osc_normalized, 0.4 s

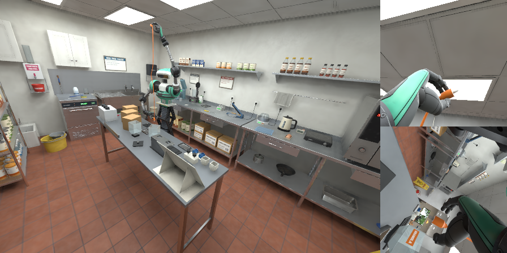R 339 132 1002, 55 83 -12, -83 55 -1, 58, tips 15 10 124, 24 83 125, 7 83 125, -10 40 66, -21 39 59. L 309 83 2084, 82 -52 25, 2 -42 -91, 16, tips 14 -31 124, 23 -61 125, 6 -62 125, -10 -43 56, -22 -42 51. Base. Camera 1564 1535 1679, -77 -50 -38, -57 81 9

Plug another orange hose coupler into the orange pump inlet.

[0.036, 0.058, -0.011, 0.000, 0.000, 0.000, 0.09, 0.000, 0.040, 0.000, 0.000, -0.047, 0.000, 0.000, -0.046, 0.000, 0.000, 0.000, 0.000, 0.000, 0.000, 0.000, 0.000, 0.000, 0.000, 0.000, 0.000, 0.000, 0.98, 0.010, -0.002, -0.001, 0.004, -0.001, 0.010, 0.000, 0.000, 0.000, 0.000, 0.000, 0.000, 0.000, 0.000, 0.000, 0.000, 0.000, 0.000]
